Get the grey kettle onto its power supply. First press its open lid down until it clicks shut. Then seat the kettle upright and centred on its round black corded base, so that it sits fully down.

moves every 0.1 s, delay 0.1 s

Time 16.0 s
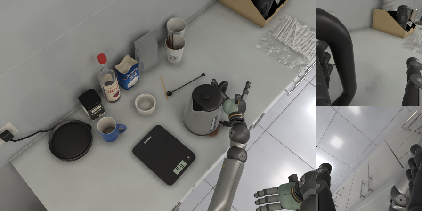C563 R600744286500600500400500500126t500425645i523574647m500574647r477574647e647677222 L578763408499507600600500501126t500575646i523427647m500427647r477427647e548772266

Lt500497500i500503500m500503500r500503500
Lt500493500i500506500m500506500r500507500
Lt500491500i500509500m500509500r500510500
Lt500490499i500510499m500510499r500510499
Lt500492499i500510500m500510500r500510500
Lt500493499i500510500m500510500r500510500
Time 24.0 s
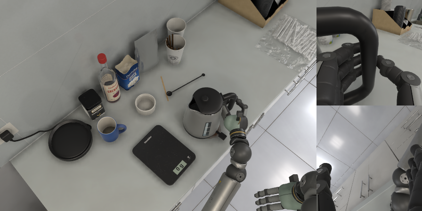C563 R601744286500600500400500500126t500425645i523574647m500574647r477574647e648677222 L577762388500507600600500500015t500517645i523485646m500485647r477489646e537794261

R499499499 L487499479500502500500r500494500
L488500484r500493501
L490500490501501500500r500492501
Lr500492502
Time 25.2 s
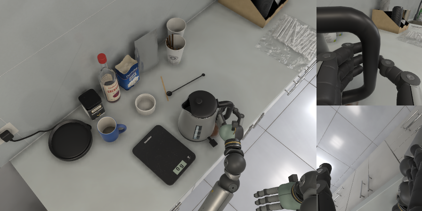C563 R600744286500600500400500500126t500425645i523574647m500574647r477574647e647677222 L573762380503506600600500497014t500516645i523485646m500485647r477483647e529802256

Lr500498500
L498499502500499500500t500503500i500497500m500497500r500496500
L498499505501496500500t500507500i500493501m500494500r500492500
L498499508502493500500t500508500i500492501m500493500r500490500
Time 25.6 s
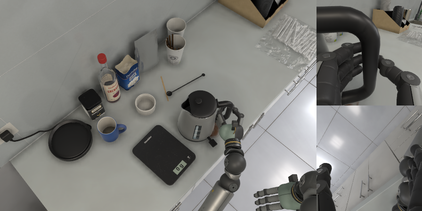C563 R600744286500600500400500500126t500425645i523574647m500574647r477574647e647677222 L572762380502506600600500498014t500517645i523485646m500485647r477482647e529802257

R500500499 L498499511502491500500i500494500m500494500r500491500
L498500513502489501500r500493500
L498499514503489501500
L498498514503489500500r500498500
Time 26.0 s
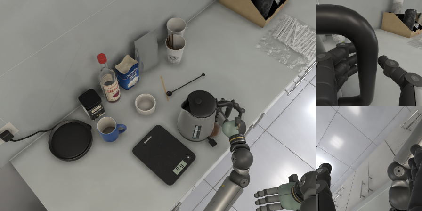C563 R600744286500600500400500500126t500425645i523574647m500574647r477574647e647677222 L572763386486503599599501514029t500524645i523478647m500477647r477473647e535795260

L497498515502490500500
L497498514502493501500r500501500
L497499512r500504500
L497499508500499500500r500505500
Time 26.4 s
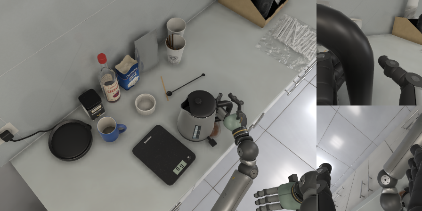C563 R600744286500600500400500500126t500425645i523574647m500574647r477574647e647677222 L571762392474500597597501526030t500524645i523477646m500477647r477472647e546785263

L498498503
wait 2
Lt500498500i500500501m500501500r500501500
Lt500486502i500504504m500502503r500504503
Lt500464499i500508507m500508506r500508507
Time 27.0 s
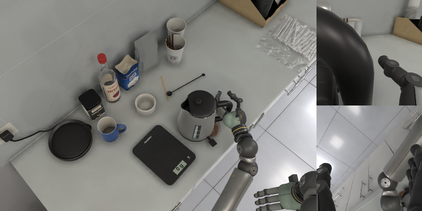C563 R600744286500600500400500500126t500425645i523574647m500574647r477574647e647677222 L570762394473500596596501527030t500524645i523477647m500477647r477477647e548782263

Lt500447490i500512507m500512508r500513508
Lt500446483i500512505m500512506
Lm500510502
L500499499m500513499r500506500
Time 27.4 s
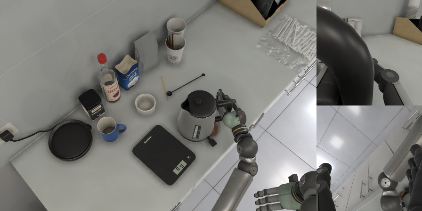C563 R600744286500600500400500500126t500425645i523574647m500574647r477574647e647677222 L570762394473500596596501527000t500487645i523485655m500477657r477485656e547782263

Lt500486490i500505499m500522497r500512497
L502499498t500491491i500549467m500561473r500548470
Lt500500493i500560405m500581411r500561407
Lt500509491i500523375m500546369r500516371
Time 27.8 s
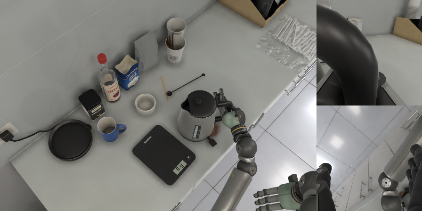C563 R600744286500600500400500500126t500425645i523574647m500574647r477574647e647677222 L569762394474500596596500526000t500483645i523499652m500474657r477503651e547783263

Lt500507488i500477393m500521366r500475390
Lt500502488i500463445m500515368r500458443
L505499498t500497492i500472474m500507371r500467475
L504499498500499500500t500495494i500469474m500501374r500464475
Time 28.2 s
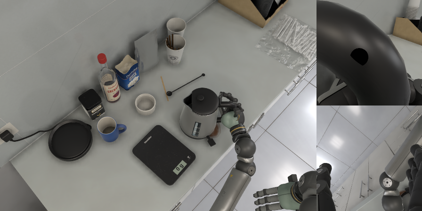C563 R600744286500600500400500500126t500425645i523574647m500574647r477574647e647677222 L569762394474500597597500526000t500508642i523537548m500500649r477540544e546783263

Lt500492495i500465473m500497375r500460475
Lt500490494i500462473r500457476
L503497498500499503500t500489494i500458474m500492377r500453476
L503494498500499507500t500486495i500456474r500452476
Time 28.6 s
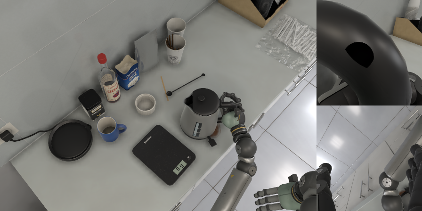C563 R600744285500600500400500500126t500425645i523574647m500574647r477574647e647677222 L569762394474500597597500526000t500517639i523537547m500508645r477539543e547783263

L503490499500500510500i500454473m500489379r500450476
L503484498500500511500t500486497r500450477
L503478497500499509500t500485497e498486505
L502472497500499506500e498483505
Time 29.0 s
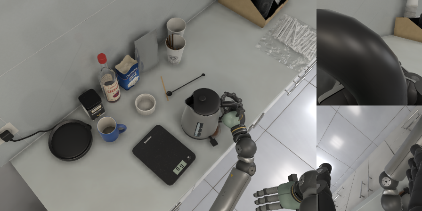C563 R600744286500600500400500500126t500425645i523574647m500574647r477574647e647677222 L570761395474496596596511526000t500518637i523537546m500510643r477540538e546782264

L501469497499500504500t500482497m500488379e500484505
L501469497t500480496
L500474497t500477495
L500480498t500475494
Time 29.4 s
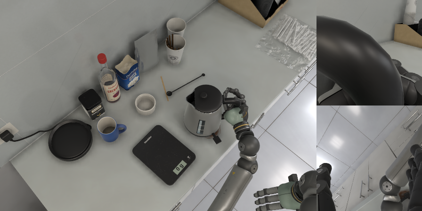C563 R600744286500600500400500500126t500425645i523574647m500574647r477574647e647677222 L570751394474493596595512527000t500518638i523537546m500510643r477540538e545778265

L500487498496500504500t500473493
L501491498t500475493
Lt500474493
hold
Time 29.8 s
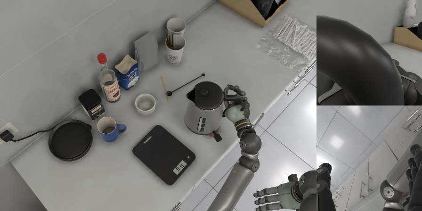C563 R600744286500600500400500500126t500425645i523574647m500574647r477574647e647677222 L570747394474493596595512527000t500515639i523537546m500507645r477540538e545776266

Lt500479494
R500497498 L500493498t500477492
R500491498e499494503 L500488498t500481494e501487501
R500484497e500486504 L500481498e501479501
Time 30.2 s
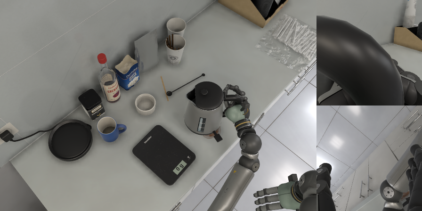C563 R600744286500600500400500500126t500425645i523574647m500574647r477574647e647677221 L570747394474493596595512527000t500514639i523537546m500506645r477540538e545776266

R501479497e499481503 L501474497e500473501
R501475497e495480501 L500471497e501471502
R500473498e493479500 L500469498t500481493e501470502
R499476498e496480502 L500473498e501472501
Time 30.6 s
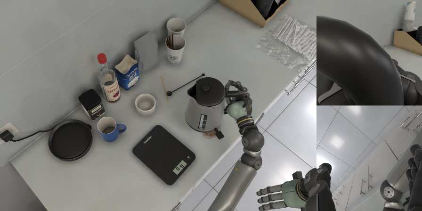C563 R600735286500600500400500500126t500425645i523574647m500574647r477574647e647669221 L570738394474493596595512527000t500514639i523537546m500506645r477540538e545767266

R500478498e497480503 L500474498e501473501
R501479498e498481503 L500475498m500492377e501473501
R500479497e498481503 L501475498e501474501
R500478497e498481503 L500474498t500481493e501473501
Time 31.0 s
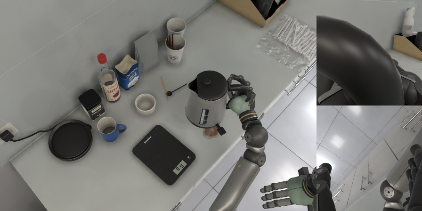C563 R600725286500600500400500500126t500425645i523574647m500574647r477574647e646659221 L570728394474493596595512527000t500514639i523537546m500506645r477540538e545758266

R500479498e498481504 L500475497e501474501
R500478498e498481504 L500475497e501473501
R501478497e498481503 L500475498e501473501
R501480497e498481503 L500476498e501474501
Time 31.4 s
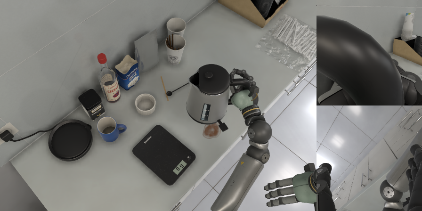C563 R600716286500600500400500500126t500425645i523574647m500574647r477574647e647650221 L570718394474493596596512527000t500514639i523537546m500506645r477540538e545749266

R500483497e501482506 L501479498e500475501
R500489498e502488507 L501486497e500481501
R500496498e499496505
hold
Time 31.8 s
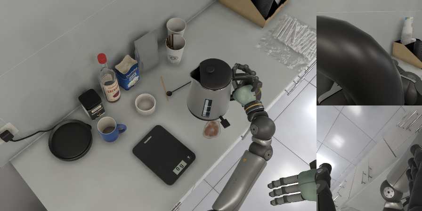C563 R600709286500600500400500500126t500425645i523574647m500574647r477574647e648642222 L570711394474493596596512527000t500514639i523537546m500506645r477540538e545741266

hold
hold
hold
hold
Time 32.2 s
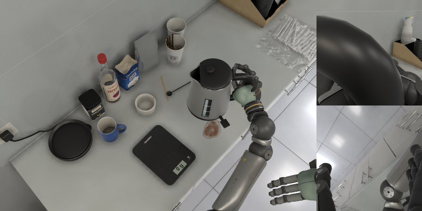C563 R600709286500600500400500500126t500425645i523574647m500574647r477574647e648642222 L570712394474493596596512527000t500514639i523537546m500506645r477540538e545741266

L500495498
L498496498
L492496496496501504500
L485497494496502505500
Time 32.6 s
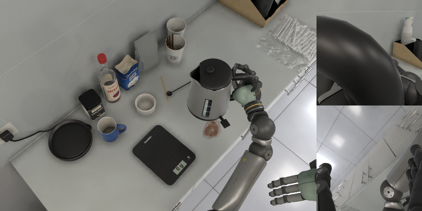C563 R600709286500600500400500500126t500425645i523574647m500574647r477574647e648642222 L570712394474493596596512527000t500514639i523537546m500506645r477540538e545741266

L479498492497503505500
L474499491496503505500
L469500491496504504500
L465499489497505505500e460518494
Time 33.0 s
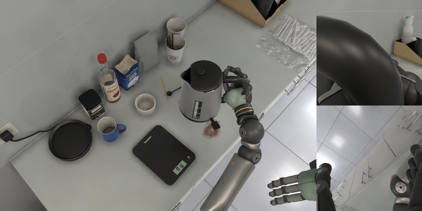C563 R600709286500600500400500500126t500425645i523574647m500574647r477574647e648642222 L561713392477493597596513524000t500514639i523537546m500506645r477540538e535749265

L460500487497505505500e456519491
L456500486497506505500e456519487
L453501485496506506500e457518484
L452500485497506506500e459516482
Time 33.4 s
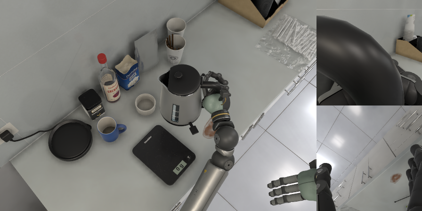C563 R600709286500600500400500500126t500425645i523574647m500574647r477574647e648642222 L544715388484493598598514516000t500514639i523537546m500506645r477540538e516759260

L451500485497507505500e461513481
L451500485497507505500e464509481
L452499485497506505500e466505482
L452499485497506506500e466501483
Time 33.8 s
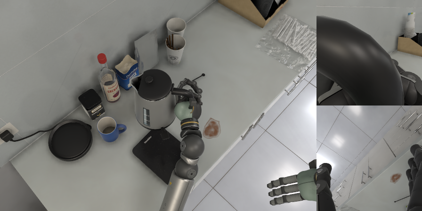C563 R600709286500600500400500500126t500425645i523574647m500574647r477574647e648642222 L522718382494492600599515507000t500514639i523537546m500506645r477540538e500768250

L452499484497507506500e467498483
L451498484498507505500e467494484
L452498485498506505500e468490485
L451497485497506506500
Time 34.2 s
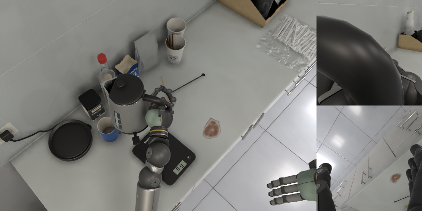C563 R600709286500600500400500500126t500425645i523574647m500574647r477574647e648642222 L501720376503492600599516498000t500514639i523537546m500506645r477540538e486770241

L451496485497506506500
L451496485498506505500
L452495484498506505500
L452494484498506506500
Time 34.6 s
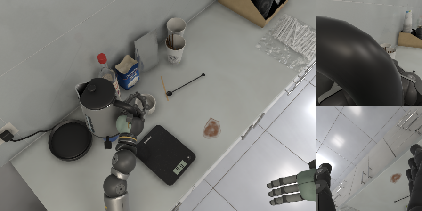C563 R600709286500600500400500500126t500425645i523574647m500574647r477574647e648642222 L479721370512492599598517489000t500514639i523537546m500506645r477540538e475767234

L452493485498506506500e472470492
L452493485498506505500
L452493484499506505500
L455497484499506506500
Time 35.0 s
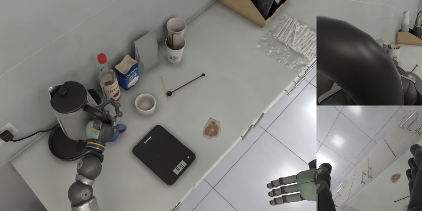C563 R600709286500600500400500500126t500425645i523574647m500574647r477574647e648642222 L457721365521493598597517481000t500514639i523537546m500506645r477540537e465759230

L460506486499505506500
L472517489498504506500
L488529493
L500532497
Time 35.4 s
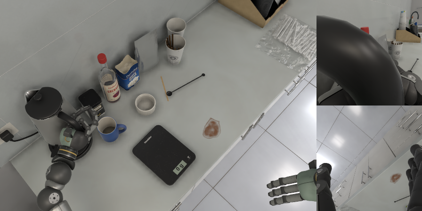C563 R600709286500600500400500500126t500425645i523574647m500574647r477574647e648642222 L438726360528493596595517473000t500514639i523537546m500506645r477540537e459749229

L505532499
L504526498
L503520497500500506500
L503516497
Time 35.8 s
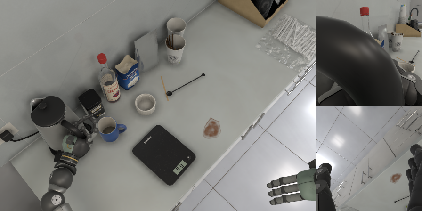C563 R600709286500600500400500500126t500425645i523574647m500574647r477574647e648642222 L437742360529493596595517473000t500514639i523537546m500506645r477540537e460754227

L503510497
L504505497
hold
hold
